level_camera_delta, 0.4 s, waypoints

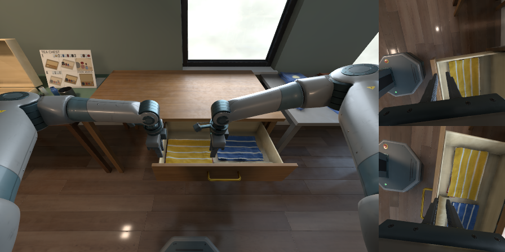R 112 576 392, 0 100 5, 0 -5 100, 26. L -138 576 392, 0 100 5, 0 -5 100, 26. Base. Head 0 45. Camera 1414, 0 71 70, 100 0 0

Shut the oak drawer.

R500498496501500500500 L500498496501500500500 B501500500 E500499
